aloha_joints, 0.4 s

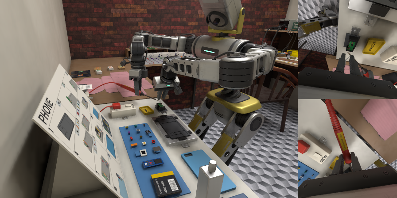R joints 96 36 -96 105 -86 87 -71, 425 -122 74, 0 0 -100, -65 -76 0, 22. L joints 92 29 -97 117 93 -54 -10, 338 -39 64, -5 -50 -87, 99 -10 0, 14. Torso joints 317. Base. Camera 743 719 409, -38 -84 -39, -91 41 0
[1.602, 0.508, -1.694, 2.047, 1.630, -0.943, -0.169, 0.13, 1.684, 0.632, -1.668, 1.834, -1.496, 1.520, -1.237, 0.20, 0.317, 0.000, 0.000, 0.000]

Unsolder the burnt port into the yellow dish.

[1.571, 0.505, -1.717, 2.041, 1.589, -0.921, -0.169, 0.13, 1.676, 0.637, -1.676, 1.840, -1.513, 1.510, -1.232, 0.00, 0.317, 0.000, 0.000, 0.000]
